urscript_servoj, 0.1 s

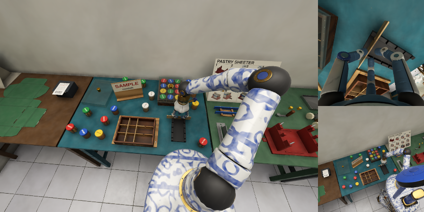R joints 34 54 54 115 -64 47 -121, 472 60 64, 1 0 -100, -100 0 -1, 20, tips 0 -18 147, 16 9 147, -16 9 147. Torso joints 581. Base. Camera 12 157 795, 58 5 -81, 8 -100 0
servoj([0.5949, 0.9438, 0.9498, 2.0103, -1.1174, 0.8273, -2.1104])
rq_move(219)
set_thumb([0.000, -0.018, 0.147])
set_index([0.016, 0.009, 0.147])
set_middle([-0.016, 0.009, 0.147])
set_torso([0.581])
set_base([0.000, 0.000, 0.0000])

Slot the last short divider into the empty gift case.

servoj([0.5703, 0.9734, 0.9153, 2.0011, -1.1461, 0.8077, -2.0924])
set_index([0.015, 0.009, 0.147])
set_base([0.000, 0.000, 0.0003])
